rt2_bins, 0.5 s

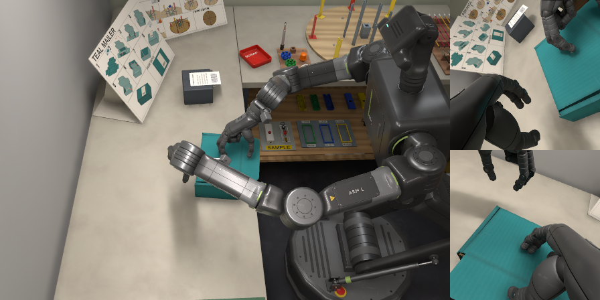R 508 2 854, -4 33 -94, 100 -5 -6, 62, tips 15 9 124, 24 84 125, 7 86 126, -10 40 66, -21 39 59. L 665 100 888, 15 -3 -99, -7 100 -4, 43, tips 15 -18 124, 24 -76 125, 6 -75 125, -10 -40 66, -21 -39 60. Base. Camera 572 926 1922, -2 -66 -75, -100 0 2

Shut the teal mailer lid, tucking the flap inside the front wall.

0 126 128 125 126 117 126 80 128 126 128 128 129 128 128 128 128 128 128 128 128 128 128 122 62 92 128 129 126 142 128 128 128 128 128 128 128 128 128 128 128 128 128 128 128 128 128 128
